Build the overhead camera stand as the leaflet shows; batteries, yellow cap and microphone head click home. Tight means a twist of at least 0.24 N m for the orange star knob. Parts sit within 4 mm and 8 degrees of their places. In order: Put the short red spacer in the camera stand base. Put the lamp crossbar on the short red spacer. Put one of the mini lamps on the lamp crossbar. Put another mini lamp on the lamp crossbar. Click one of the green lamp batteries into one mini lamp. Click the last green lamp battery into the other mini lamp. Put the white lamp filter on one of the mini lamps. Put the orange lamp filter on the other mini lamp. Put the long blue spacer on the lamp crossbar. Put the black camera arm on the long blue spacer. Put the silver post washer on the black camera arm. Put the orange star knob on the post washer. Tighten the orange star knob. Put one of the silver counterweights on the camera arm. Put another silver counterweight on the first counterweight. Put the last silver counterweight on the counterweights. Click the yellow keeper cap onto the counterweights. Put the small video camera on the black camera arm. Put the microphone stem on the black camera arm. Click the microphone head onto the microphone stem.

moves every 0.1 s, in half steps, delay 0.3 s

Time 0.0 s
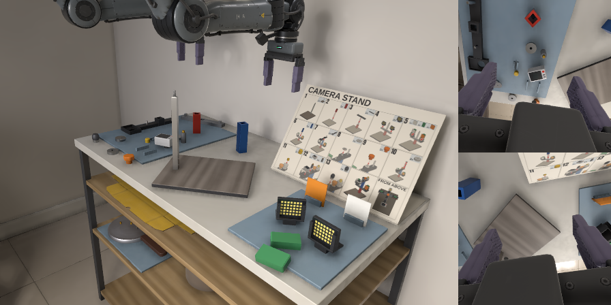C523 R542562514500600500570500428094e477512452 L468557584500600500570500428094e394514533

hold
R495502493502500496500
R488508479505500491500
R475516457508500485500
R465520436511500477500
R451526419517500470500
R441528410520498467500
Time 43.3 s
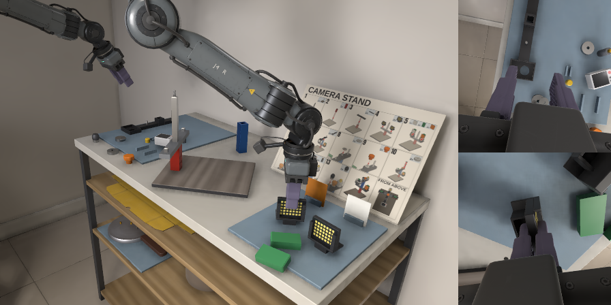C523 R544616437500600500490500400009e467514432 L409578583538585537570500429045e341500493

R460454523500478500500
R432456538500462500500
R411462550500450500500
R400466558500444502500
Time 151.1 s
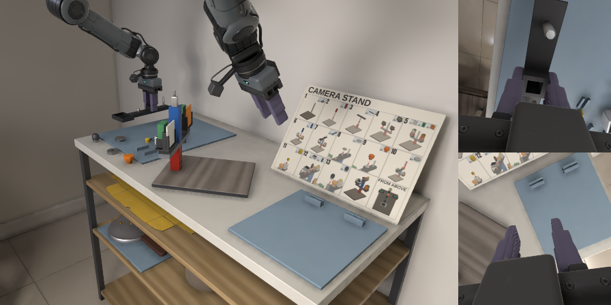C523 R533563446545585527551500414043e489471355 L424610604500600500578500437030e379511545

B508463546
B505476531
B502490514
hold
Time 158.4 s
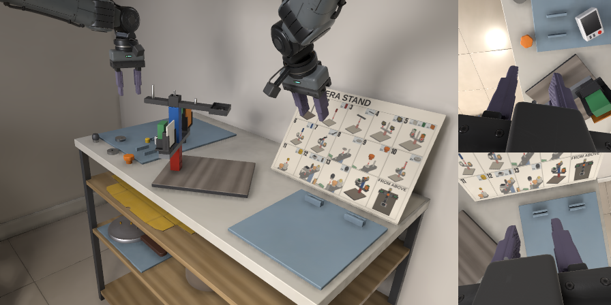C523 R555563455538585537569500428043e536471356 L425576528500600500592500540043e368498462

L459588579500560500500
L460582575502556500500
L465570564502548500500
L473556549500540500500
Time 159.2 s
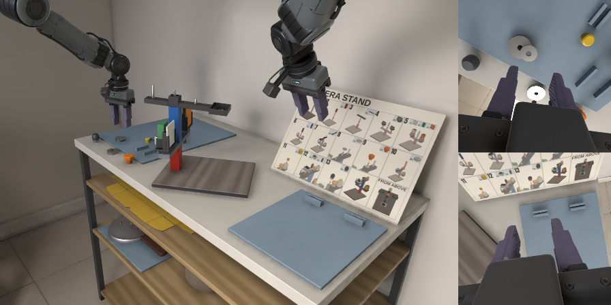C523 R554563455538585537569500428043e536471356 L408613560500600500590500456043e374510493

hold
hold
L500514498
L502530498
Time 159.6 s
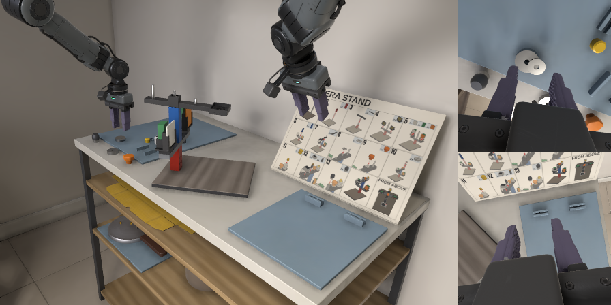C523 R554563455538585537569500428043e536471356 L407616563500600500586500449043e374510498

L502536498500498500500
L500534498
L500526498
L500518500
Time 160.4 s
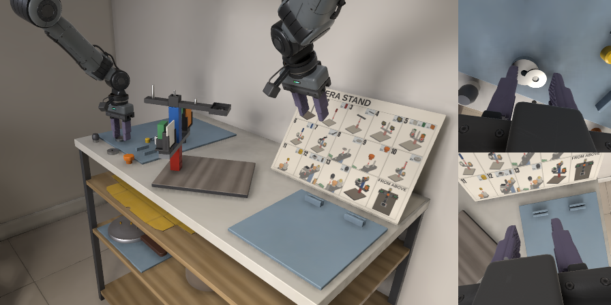C523 R554563455538585537569500428043e536471356 L407625562500600500587500450043e377511503

L502500500500500500460
L502500500500500500460
L500500500500500500464
hold
hold
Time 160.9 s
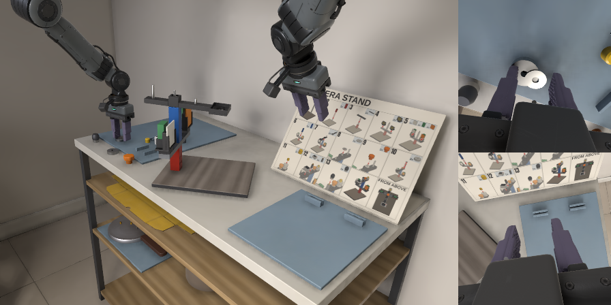C523 R554563455538585537569500428043e536471356 L407625562500600500587500450036e377511503

hold
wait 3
L500486500
L502468498
L511450489500498500500
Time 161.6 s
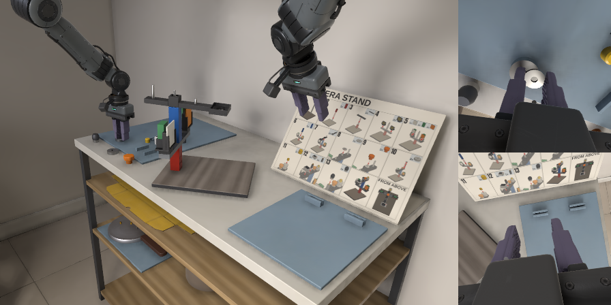C523 R554563455538585537569500428043e536471356 L407625562500600500587500450025e377511503

L522434477500496500500
L538424461500492500500
L553418450500488500500
L560416441500488500500
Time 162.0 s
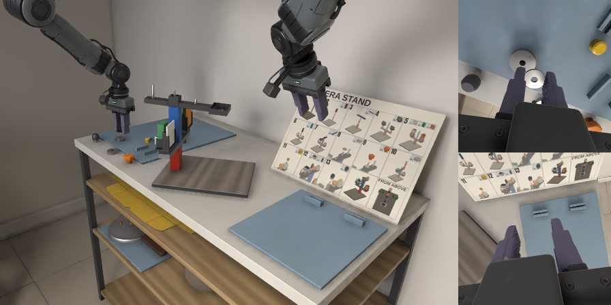C523 R554563455538585537569500428043e536471356 L408617561500600500587500451025e375510498

L560414441498488500500
L560414441498488500500
L562414441500488500500
L562414441500488500500
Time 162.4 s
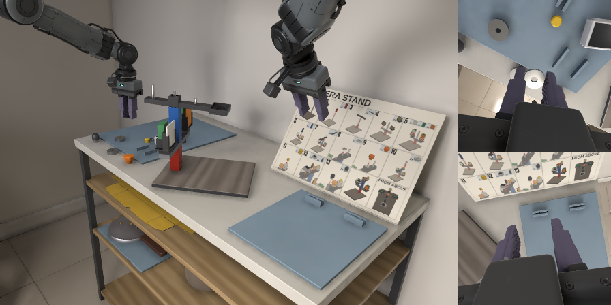C523 R555563455538585537569500428043e536471356 L418601551500600501590501457025e374508483

L560414441500488500500
L562414441500488498500
L561416439498488498500
L567426434498488500500e490508533
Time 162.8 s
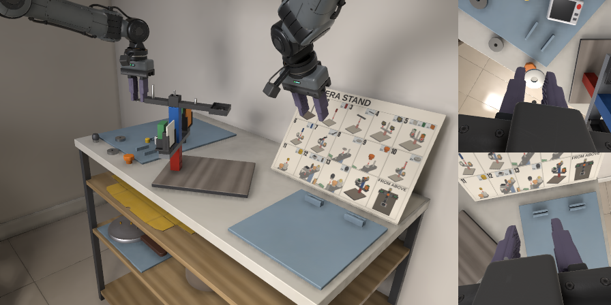C523 R554563455538585537569500428043e536471356 L433579536500600501594500466025e373505473

L574440429500488500500e496516555
L578462425500488500500e511522563
L578482423498490500500e529524559
L565496434498492500500
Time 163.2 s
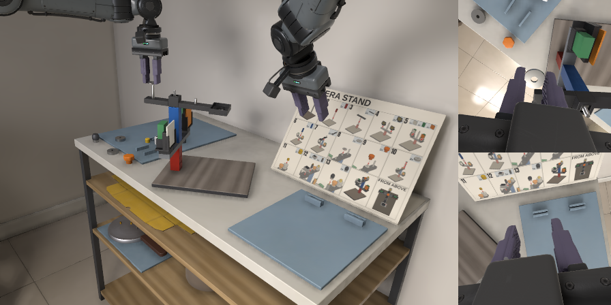C523 R554563455538585537569500428043e536471356 L447562522500600501597500475025e368504477

L552504448498492500500
L531516470
L513522488
hold
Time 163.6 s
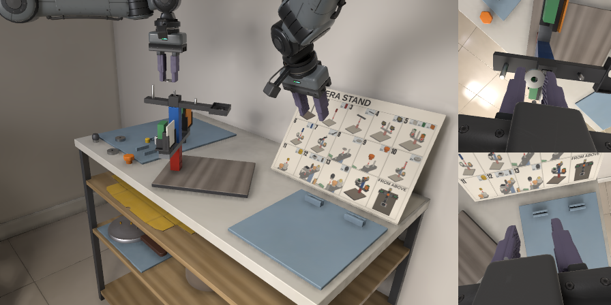C523 R555563455538585537569500428043e536471356 L462558508500600501598501483025e372509491

L500504500
hold
hold
hold
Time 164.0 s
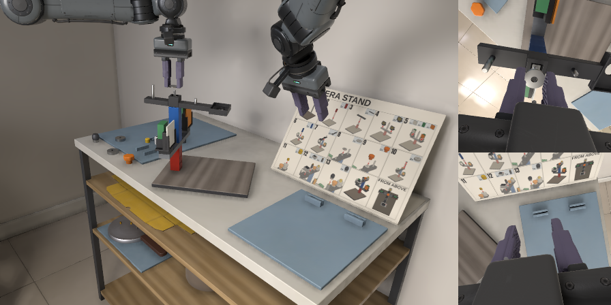C523 R554563455538585537569500428043e536471356 L464562505500600500599500484025e375510493

L500504500
L502510500500500498500
L502512500
L500512500
L502510500
L502510500
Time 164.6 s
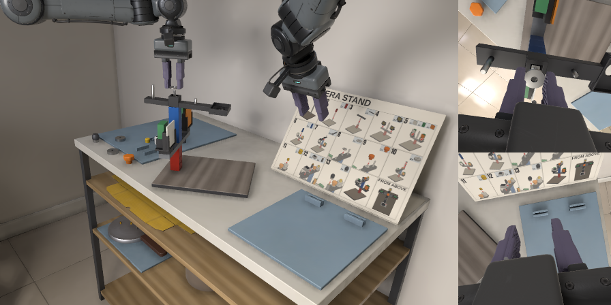C523 R554563455538585537569500428043e536471356 L464562505500600500599500484025e375510494

L500512500
L498512500
L500510500
L502510500
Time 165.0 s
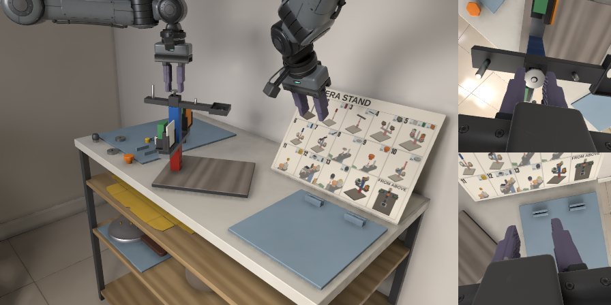C523 R554563455538585537569500428043e536471356 L465565505501600500599499484025e375510494

L500508500
hold
L500502500
hold
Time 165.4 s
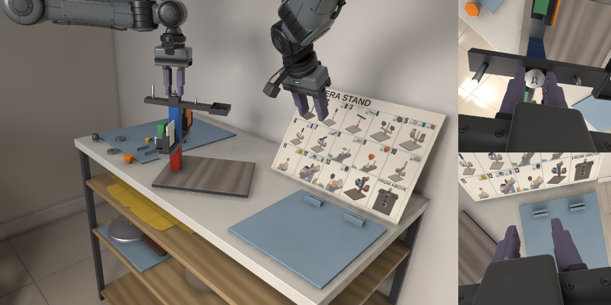C523 R554563455538585537569500428043e536471356 L465568505501600500599499484025e375510495

hold
L500502500500500500515
hold
hold
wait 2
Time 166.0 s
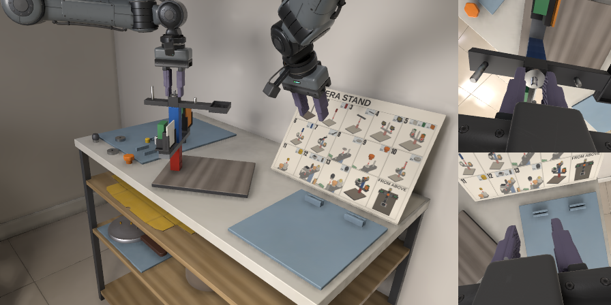C523 R554563455538585537569500428043e536471356 L465568505500600500599500484025e375510495

hold
L500492500
L500478500
L500476500
L500486500e506500485
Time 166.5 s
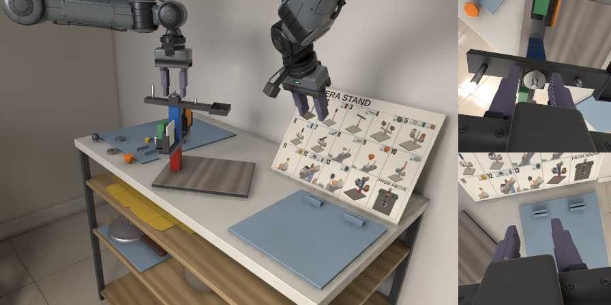C523 R554563455538585537569500428043e536471356 L465568505500600500599500484040e375510495

Le508500481
L496492500500500500512
L481468508500502498500
L458452517499506494500
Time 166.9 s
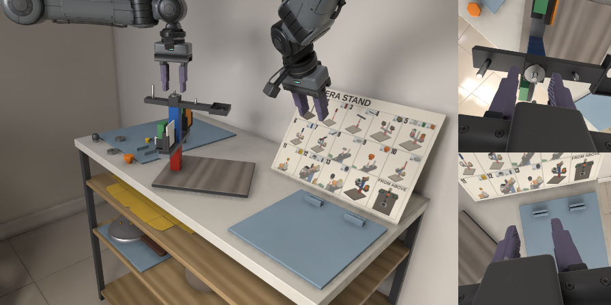C523 R554563455538585537569500428043e536471356 L465564505501600500599499484040e375510493

L425462527499508492500e438464435
L401482535501508492500e428448416
L394502540501508492500e444436396
L396520540501508494500e482434379
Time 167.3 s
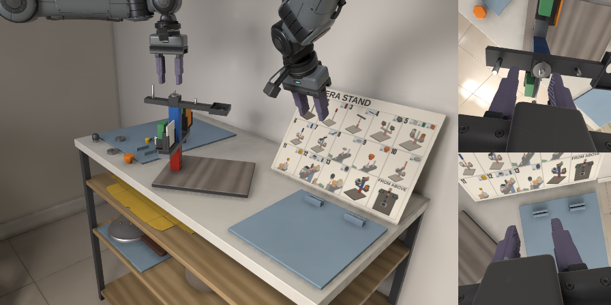C523 R555563455538585537569500428043e536471356 L460558507503600500598497482040e371508487

L406548537501510494500
L421574531504510496500
L448598520504510496500
L468610516502510498500
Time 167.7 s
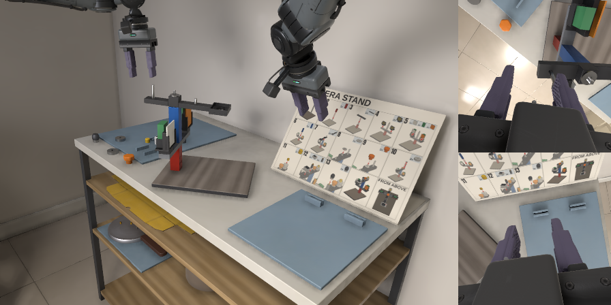C523 R554563455538585537569500428043e536471356 L438558515509600499597491476052e362495462

L487616508502508500500
L498616502502508502500
L498614500501506506500
L498604500501506510500
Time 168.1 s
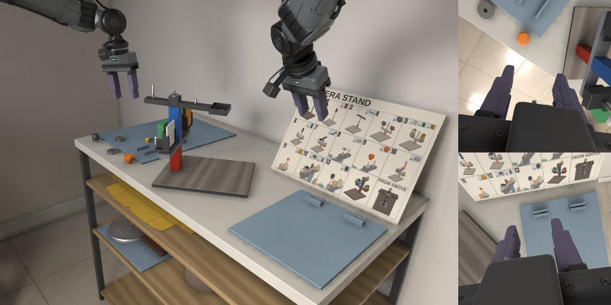C523 R554563455538585537569500428043e536471356 L425578520512599499594489468052e364493457

L496586498501506512500
L496566498501504512500
L500546500501502508500
L500526500501502506500
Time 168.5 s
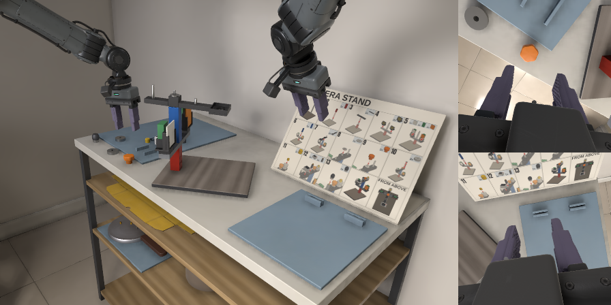C523 R554563455538585537569500428043e536471356 L425601520509600499593492464052e361499473

L498512500
hold
hold
L502502498500504500500
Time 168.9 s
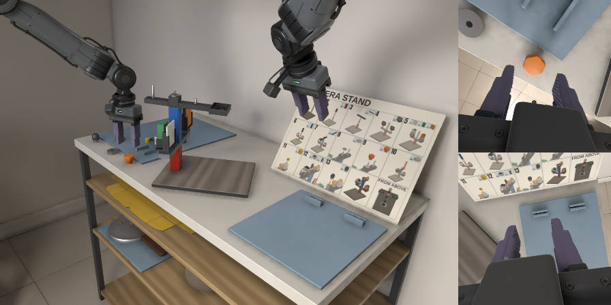C523 R555563455538585537569500428043e536471356 L424614520501600500592499461052e365503480

L500506498500510500500
L500510498500516500500
L500516498500518500500
L500526498500516500500
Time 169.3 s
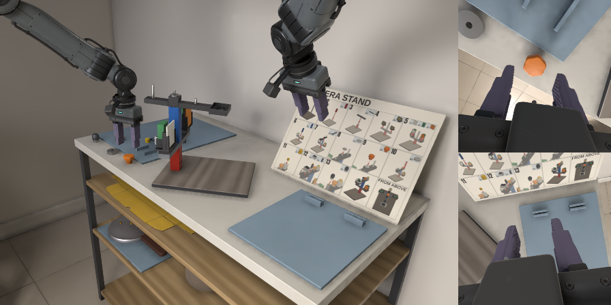C523 R554563455538585537569500428043e536471356 L424615520500600500591500459052e365504480

L500534498500512500500
L500536500
L502532500500502500500
L502524500
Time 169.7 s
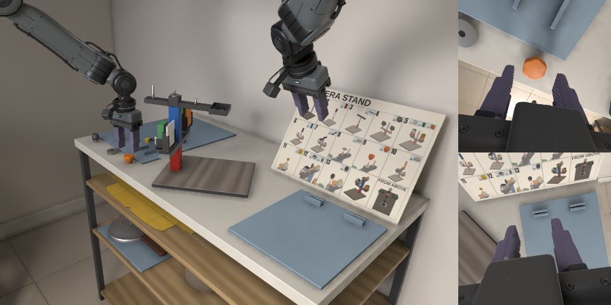C523 R554563455538585537569500428043e536471356 L424619519500600500586500448052e365505484

L500516500
L498508500
hold
hold
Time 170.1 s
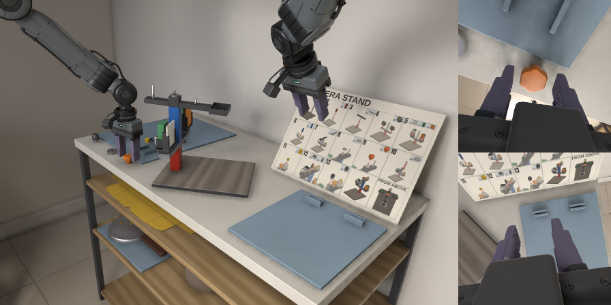C523 R554563455538585537569500428043e536471356 L424625519500600500584500446052e369507487

L500500500500500500460
L500500500500500500460
L500500500500500500460
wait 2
L500500500500500500460
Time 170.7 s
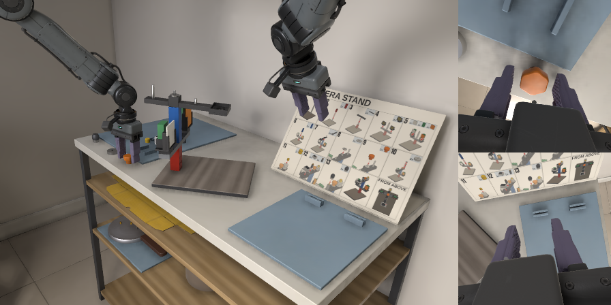C523 R554563455538585537569500428043e536471356 L424627519500600500584500446052e369507487

hold
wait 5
L500484500
L500466500
L500452496498492500500
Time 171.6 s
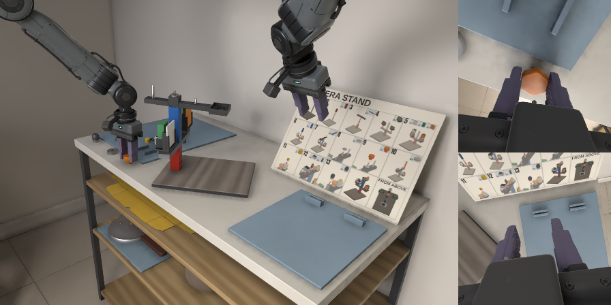C523 R554563455538585537569500428043e536471356 L424627519500600500584500446034e369507487

L503442492498482498500
L508430481496466496500
L509420473496450496500
L509414469494442499500
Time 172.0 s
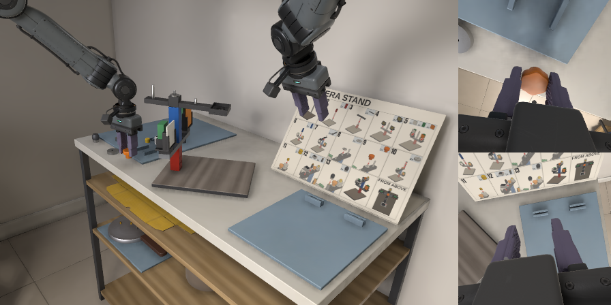C523 R554563455538585537569500428043e536471356 L424620519500600500585500448034e366505484

L511412469494440499500
L511412471494440499500
L509412469494440499500
L511410469492440501500
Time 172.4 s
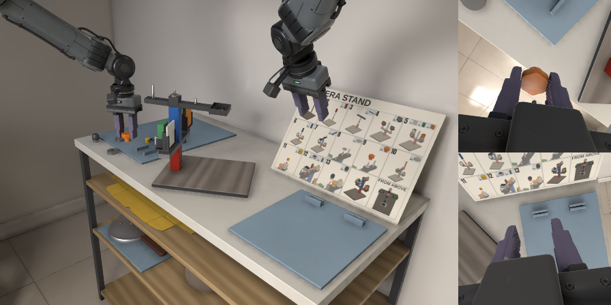C523 R554563455538585537569500428043e536471356 L426603514503600497598496479034e364499468

L513410468492440501500
L513412470492440501500
L513414470492440503500
L519422476494442503500
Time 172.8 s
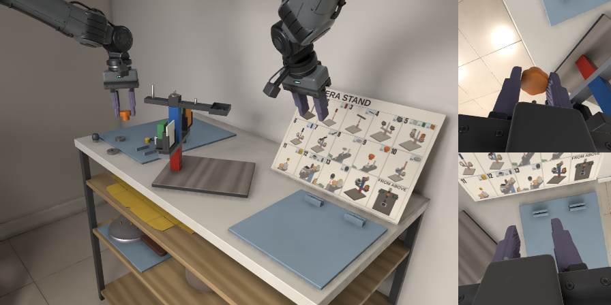C523 R554563455538585537569500428043e536471356 L427586508506600494598495519034e366491452

L526432481494444503500
L541448485492444503500e458544678
L556462494493442505500e507550664
L573476504493440507500e552556635
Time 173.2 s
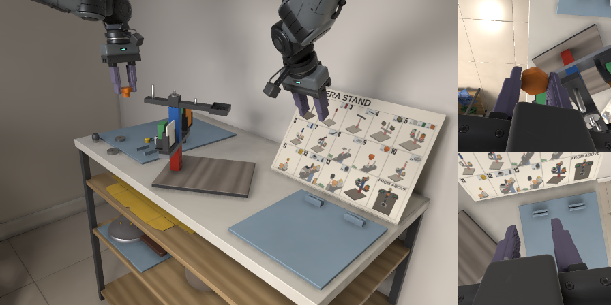C523 R555563454538585537569500428043e536471356 L431566502508599492580498560034e353488462

L582490513497440508500e581558608
L586498516501442510500
L585500519505444511500
L572500516507452511500
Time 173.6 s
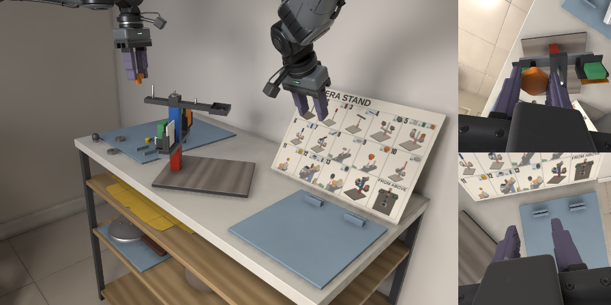C523 R554563455538585537569500428043e536471356 L442555500508599492542504591034e352499499

L558500514507462509500
L533510508505476506500
L514520502
L502518500500498500500
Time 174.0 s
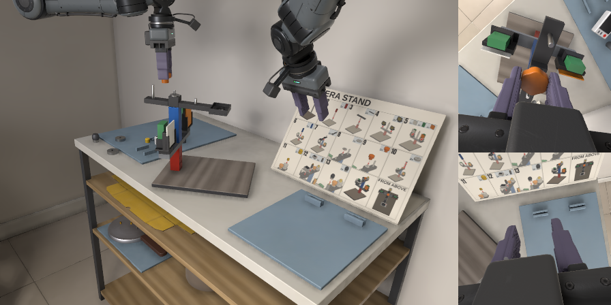C523 R554563455538585537569500428043e536471356 L459555504503600497505503600034e373508517

hold
hold
hold
hold
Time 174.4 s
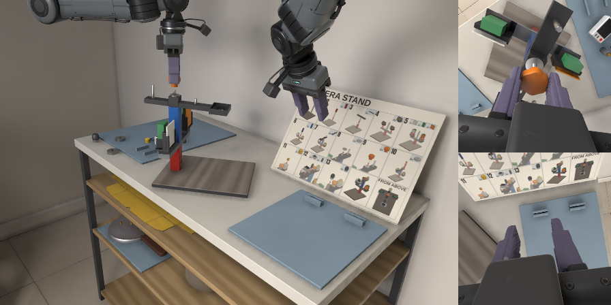C523 R554563455538585537569500428043e536471356 L465558505500600500490500600034e380510518

L500504500
L500508500
L500512500
L500512500
L498512500
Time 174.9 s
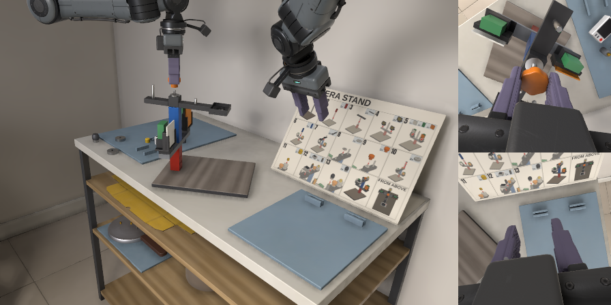C523 R554563455538585537569500428043e536471356 L465558505500600500490500600034e379510518

L498510500
L500510500
L500512500
L500508500
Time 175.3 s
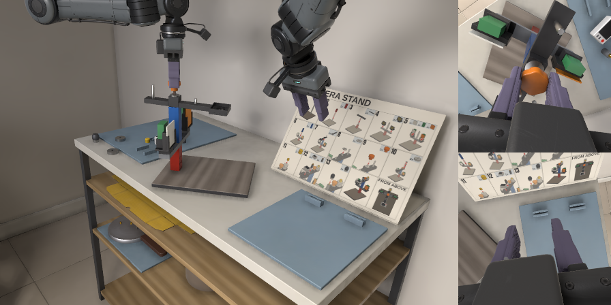C523 R554563455538585537569500428043e536471356 L465561505500600500490500600034e379510516

L500500500
hold
hold
hold
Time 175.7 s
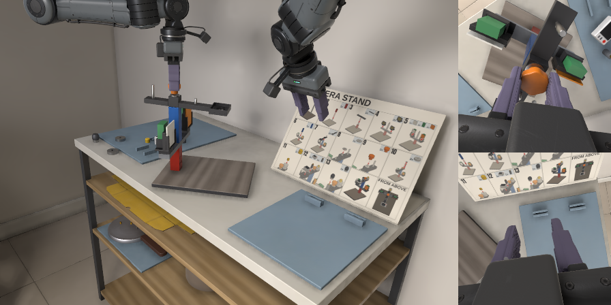C523 R554563455538585537569500428043e536471356 L465563505500600500490500600034e379510514

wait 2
L498500502500522500504
L498500502500548500500
L498500502500574500500
L498500502500594500500
L498500502500602500500
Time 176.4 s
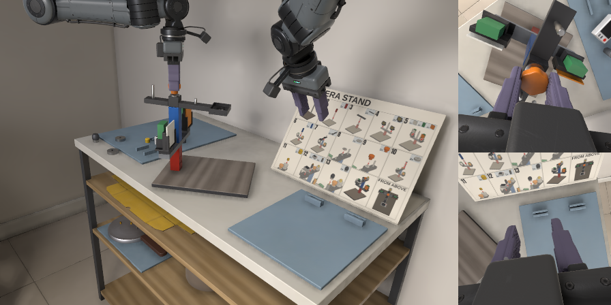C523 R555563455538585537569500428043e536471356 L465563505500600500497500600034e379510514

L498500502500604500500
L498500502500606500500
L498500502500606500500
L498500502500604500500
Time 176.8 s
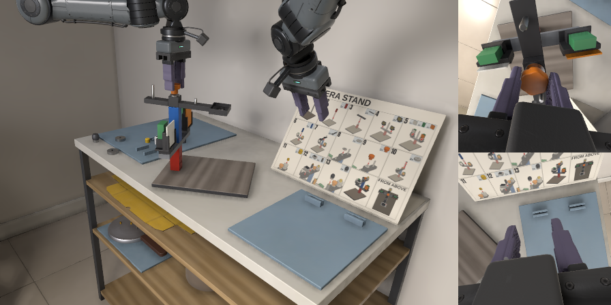C523 R555563455538585537569500428043e536471356 L465563505500600500550500587035e376510509

L500500502500604500500
L500500502500606500500
L500500502500606500500
L500500502500604500500
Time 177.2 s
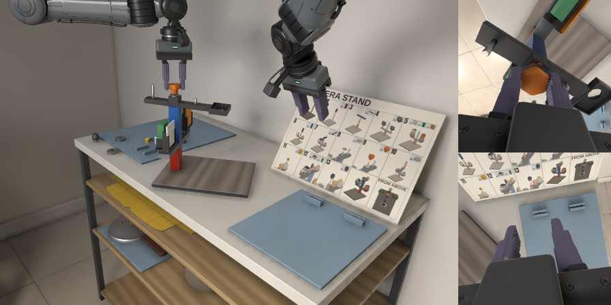C523 R555563455538585537569500428043e536471356 L465563505500600500597500525035e375510504

L500500502500604500500
L500500502500604500500
L500500502500604500500
L500500502500602500500
